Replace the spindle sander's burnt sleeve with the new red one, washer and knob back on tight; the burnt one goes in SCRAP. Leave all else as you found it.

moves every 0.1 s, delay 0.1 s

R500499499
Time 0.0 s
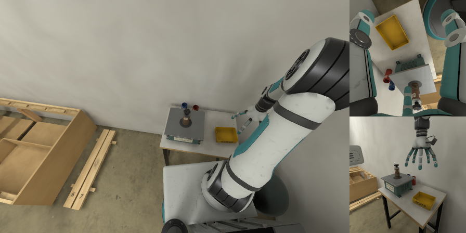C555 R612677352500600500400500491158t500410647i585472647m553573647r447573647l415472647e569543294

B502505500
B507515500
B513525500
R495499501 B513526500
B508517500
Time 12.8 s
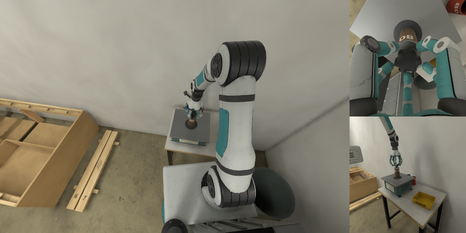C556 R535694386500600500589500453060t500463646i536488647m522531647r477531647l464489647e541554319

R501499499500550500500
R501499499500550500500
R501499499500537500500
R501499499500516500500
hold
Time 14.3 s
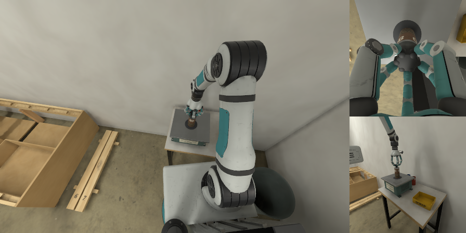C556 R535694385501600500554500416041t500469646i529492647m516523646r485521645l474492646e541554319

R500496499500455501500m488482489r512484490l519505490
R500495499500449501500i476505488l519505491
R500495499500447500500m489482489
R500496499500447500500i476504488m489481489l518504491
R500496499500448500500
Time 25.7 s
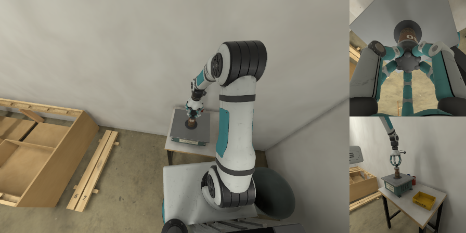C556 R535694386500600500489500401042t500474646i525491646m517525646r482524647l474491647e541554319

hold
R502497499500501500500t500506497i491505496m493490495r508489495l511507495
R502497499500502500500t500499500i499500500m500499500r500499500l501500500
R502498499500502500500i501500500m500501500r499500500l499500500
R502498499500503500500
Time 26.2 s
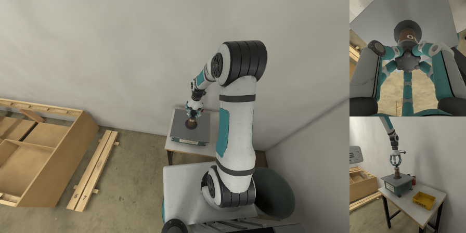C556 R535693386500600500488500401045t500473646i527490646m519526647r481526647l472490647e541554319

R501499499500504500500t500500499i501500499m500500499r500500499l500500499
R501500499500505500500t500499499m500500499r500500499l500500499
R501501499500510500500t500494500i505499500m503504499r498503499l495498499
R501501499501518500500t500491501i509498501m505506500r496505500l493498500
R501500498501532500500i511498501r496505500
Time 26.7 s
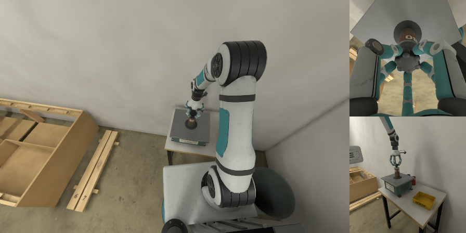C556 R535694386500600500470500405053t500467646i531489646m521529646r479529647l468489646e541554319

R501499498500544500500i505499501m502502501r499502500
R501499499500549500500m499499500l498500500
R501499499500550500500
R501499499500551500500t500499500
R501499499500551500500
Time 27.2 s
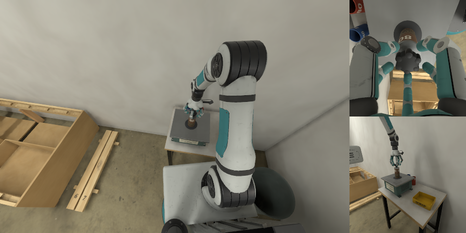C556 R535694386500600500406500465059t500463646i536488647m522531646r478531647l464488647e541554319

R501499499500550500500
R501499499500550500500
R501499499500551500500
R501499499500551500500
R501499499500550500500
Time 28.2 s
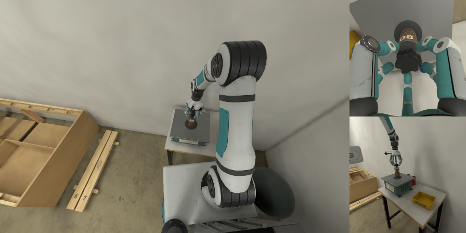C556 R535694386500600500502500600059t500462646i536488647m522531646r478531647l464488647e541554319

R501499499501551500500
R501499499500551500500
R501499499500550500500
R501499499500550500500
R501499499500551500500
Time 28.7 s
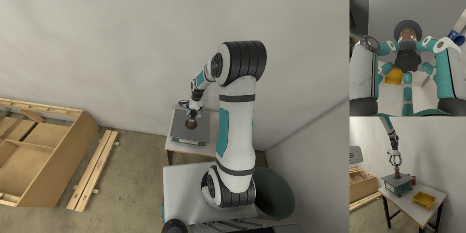C556 R535694386500600500583500555059t500462646i536488647m522531646r478531647l464488647e541554319

R501499499500551500500
R501499499501550500500
R501499499501550500500
R501499499500551500500
R501499499500551500500
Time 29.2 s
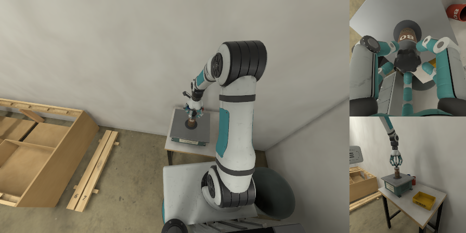C555 R535694386500600500593500462059t500462646i536488647m522531646r478531647l464488647e541554319

R501499499500550500500
R501499499500550500500
R501499499500550500500
R501500499501537500500
R501499499501517500500
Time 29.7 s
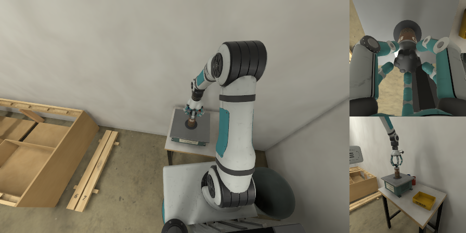C556 R535694386500600500529500404059t500462646i536488647m522531646r478531647l464488647e541554319

R500499499500504500500
hold
Ri499500500
R501499499500499500500t500503500i496501500m498497500r502497500l504501500
R501499499500498500500t500507500i492502500m496494500r504494500l507502500
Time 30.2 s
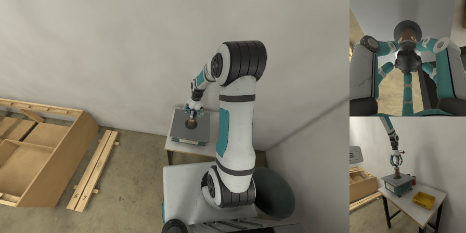C556 R535694386500600500526500403058t500463646i535488647m522530646r478530647l465488647e541554319

R501499499500496500500t500510500i490503500m494492500r506491500l510503500
R501499499500494500500t500509500i494502500m496495500r503496500l505502500
R501499499500492500500t500499500i494502500m497496500r503496500l500500499
R501499498500489500500t500502499i496501498m499499499r502498499l504501498
R501498498500486500500t500508497i488503495m494492496r507490495l513504495
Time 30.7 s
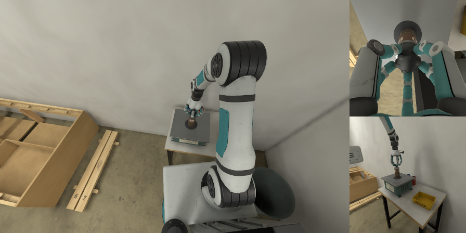C556 R535694386500600500539500408044t500468647i528491648m517524647r483524647l469490647e541554319

R501496499500483500500t500516494i480506490m490485492r511484491l521507491
R501495499500473500500t500518492i476507487m488482490r513482489l524509488
R501495499500459500500m490483490r511482489l524508488
R501495498500450501500i477506487l524507488
R501495498500448501500
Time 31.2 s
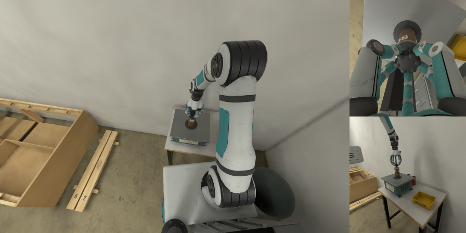C556 R535693385500600500586500449039t500470647i527492647m515522646r485522646l471491646e541554318

R502496499500448500500r510482490
R502496499500448500500
R502495499500448500500
R502496499500448500500i477505488r509482490l524506489
R502496499500447500500
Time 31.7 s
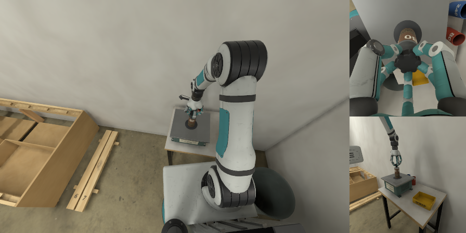C556 R535694385500600500590500544039t500470647i527492647m515522645r485522646l471491646e541554318

R502496499500447500500
R502496499500448500500
R502496499500448500500
R502496499500448500500
R502496500500448500500i476504488m491484491r508482490l524505488
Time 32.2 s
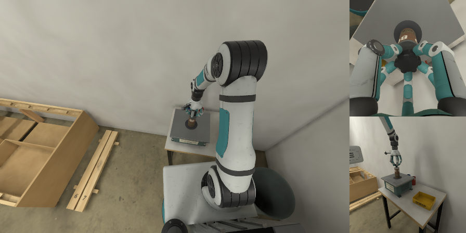C556 R535693385500600500511500599039t500470647i527492647m515522645r485522646l471491647e541554318

R502496500500448500500
R502496500500448500500
R502496500500448500500
R502496500500447500500
R502496500500447501500
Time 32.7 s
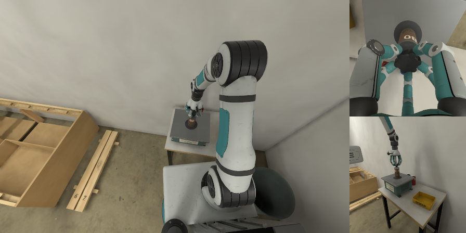C556 R535693385500600500422500563039t500470647i527491647m515522645r485522646l471491647e541554318

R501496500500448501500m492484492r507482491l525505488
R501496500500448500500
R501496500500448500500
R501496500500448500500
R501496500500448500500
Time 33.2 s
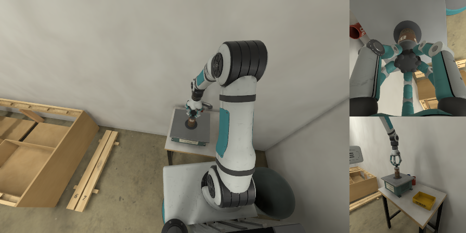C556 R535693386500600500405500469039t500470647i527491647m515522646r485522646l471491647e541554319

R501496500500448500500
R501497500500448500500
R501497499500447500500t500518491i475503487m493484492r506482491
R501497499500448500500
R501497499500462500500
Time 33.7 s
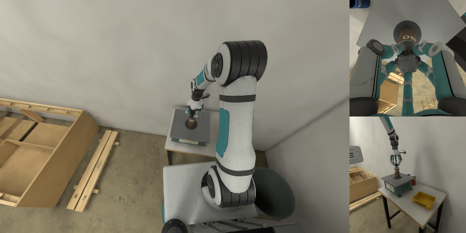C556 R535693386500600500475500403039t500470647i527491647m515521646r484522646l471491647e541554319

R501497499500483500500
hold
hold
Rt500513494i482503492m496489495r505488495l518503492
R501497499500502500500t500504499i495501498m499497499r501496499l505501498
Rt500499500i501500500m500501500r499500500l499500500
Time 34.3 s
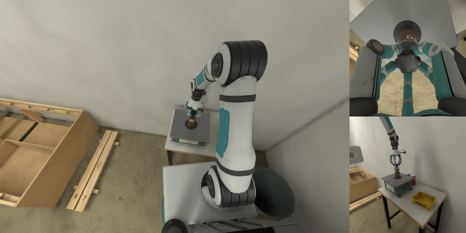C556 R535693386500600500489500401040t500470647i527491647m515522646r485522646l471490647e541554319

R501498499500502500500r499500500
R501499499500504500500m500501500r499500500
R501500499500506500500t500500499i500500499m501500499r499500499l500499499
R500500499500510500500t500497499i503499499m502502499r498502499l498498499
R500500499500518500500t500493500i508497500m506507500r494506500l494497500
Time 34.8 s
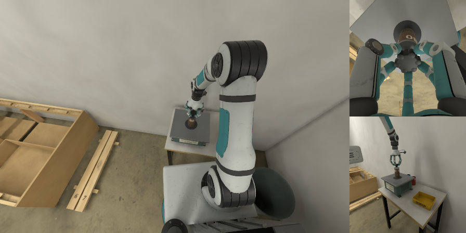C555 R535693386500600500481500402044t500468647i529491647m516523646r484524646l469490647e541554319

R501500499500532500500i508497500r493507500l494498500
R501500499501545500500t500497500i505498500r494506500l497499500
R501499499501550500500i501500500r498502500
R501499498500551500500t500501500
R501499498500552500500
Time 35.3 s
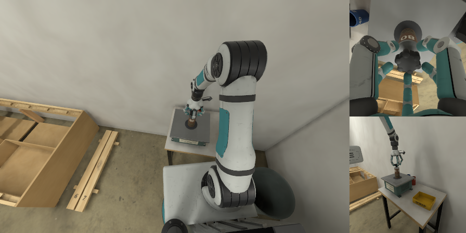C555 R535693386500600500420500440060t500462646i536488647m522530646r477531646l464488647e541554319

R501499499500552500500
R501499499500551500500
R501499499500551500500
R501499499500551500500
R501499499500551500500
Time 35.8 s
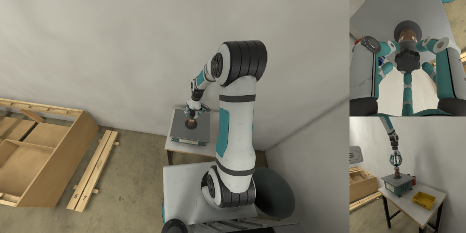C556 R535693386500600500406500534059t500463647i536489647m522530646r477531646l464488647e541554319

R501499499500551500500
R501499499500552500500
R501499499500552500500
R501499499501551500500
R501499499501551500500
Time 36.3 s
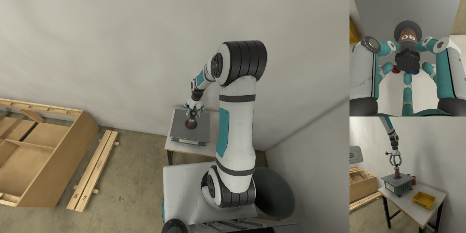C556 R535693386500600500477500597059t500463647i536489647m522530646r477531646l464488647e541554319

R501499499500551500500
R501499499500551500500
R501500499500551500500
R501499499500552500500
R501499499500552500500
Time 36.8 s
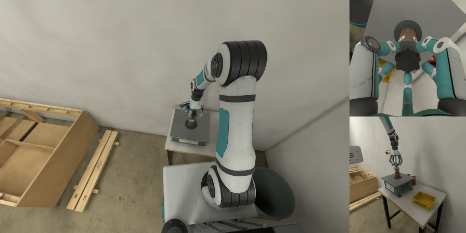C556 R535694386500600500568500573059t500463647i536489647m522530646r477531646l464488647e541554319

R501499499501551500500
R501499499501551500500
R501499499500551500500
R501499499500551500500
R501499499500551500500
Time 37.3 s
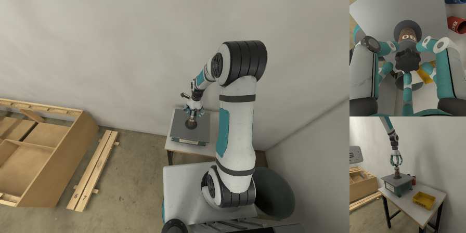C555 R535693386500600500599500483059t500463647i536489647m522530646r477531646l464488647e541554319

R501499499500552500500
R501499499501552500500
R501499499501548500500
R501499499500529500500
hold
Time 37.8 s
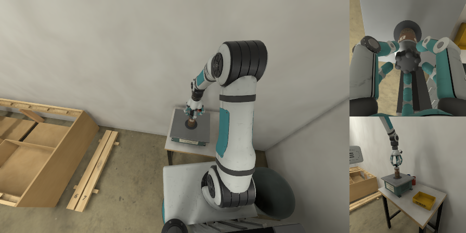C555 R535693386500600500546500411059t500463647i536489647m522530646r477531646l464488647e541554319

R501499499500501500500
hold
Rt500502500i498501500m500499501l502501500
R501499499500499500500t500505500i494502500m498497501r503497501l505502500
R501500499500498500500t500509500i491503500m496494500r505494500l508503500
R501500499500496500500t500505500i494501500m494491500r506491500l510503500
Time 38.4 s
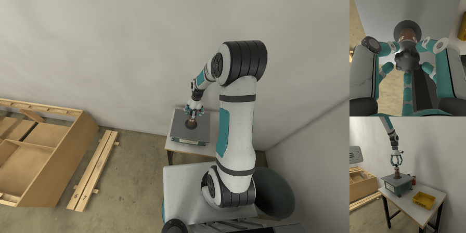C555 R535693386500600500544500410055t500466647i533490647m521529647r478530647l467489647e541554319

R501499499500493500500t500505500i494502500m496495500r503495500l505502500
R501498499500490500500t500505500i495501500m497496500r499500500l500500499
R501498500500488500500t500505498i494502497m496495497r504495497l507503497
R501497499500485500500t500510496i486505493m491487493r510487493l516506493
R501496499500480500500t500513493i482506490m488483489r514482490l521508490
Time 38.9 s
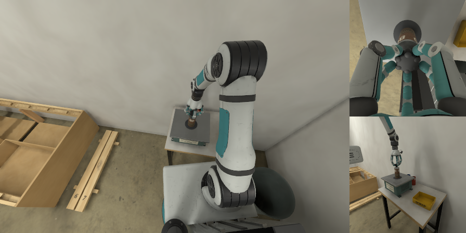C556 R535693386500600500559499419044t500472647i526492647m517524647r481526647l471490647e541554319

R501495499500468501500t500514493i481506490m487482489r514481489l522509489
R501495499500456501500i481507489m486482488r514481488l522509488
R501495499501451500500t500514493
R501495499501450500500
R501495499500449500500
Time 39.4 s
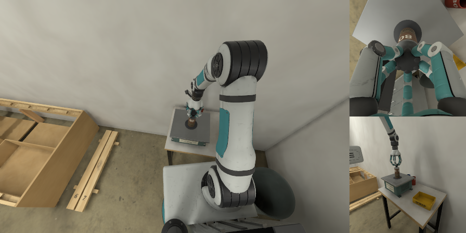C556 R535693385500600500598500480041t500473646i524491646m518523646r482525646l472490646e541554318

R501495499500449500500
R501495499500449500500
R501495499500450500500i482508490m485484489r513480489l522510488
R501495499500450501500
R501495499500449501500
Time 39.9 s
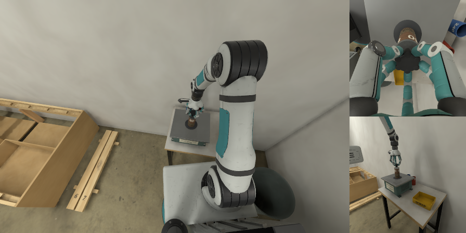C556 R535693385500600500572500569041t500473646i524492646m517523646r482525646l472490646e541554318

R502495499500449500500
R501495499500450500500
R501495499500450500500
R502495499500449500500
R502495499500449500500
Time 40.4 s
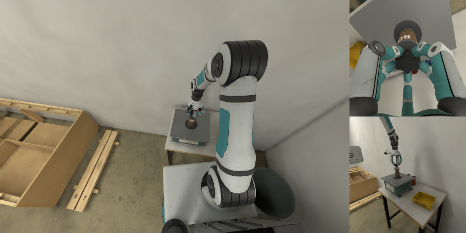C556 R535693385500600500483500599041t500473646i524492646m517523646r482525646l472490646e541554318

R502496499500450500500
R502496500500450500500m484484489r513480488
R501495500500449500500
R501496500500449500500
R501496500500450500500
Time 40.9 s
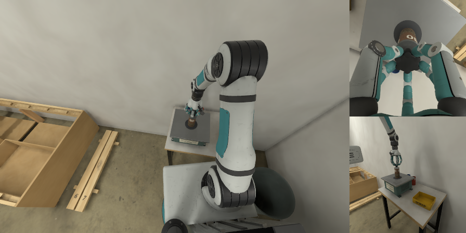C556 R535693386500600500409500542041t500473646i524492646m517523646r482525646l472490646e541554318

R501496500500450500500
R501496500500449500500
R501496500500449500500
R501496500500449500500
R501496500500450500500i483508490r512480489l522511488
